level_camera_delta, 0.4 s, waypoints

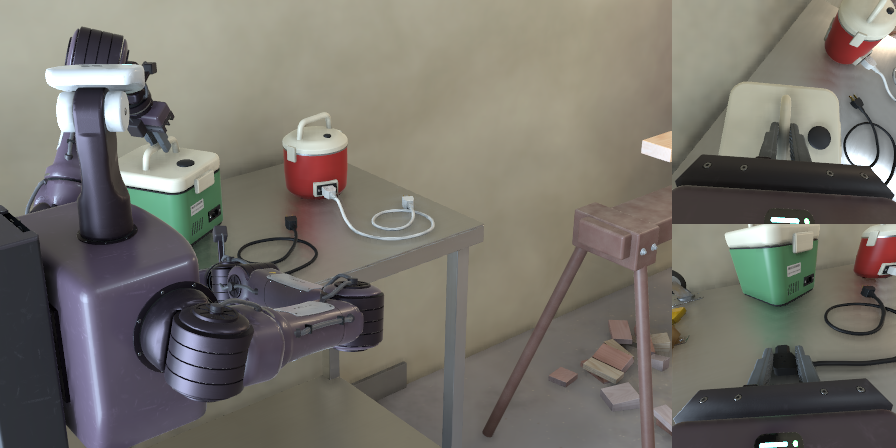R -266 903 1804, -33 38 87, 94 0 35, 32. L -385 728 2086, 23 85 48, 91 -1 -42, 15. Camera 929, -1 40 92, 100 2 0

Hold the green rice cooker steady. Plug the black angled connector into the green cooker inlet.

R511494485500500500468 L501497488500503500485
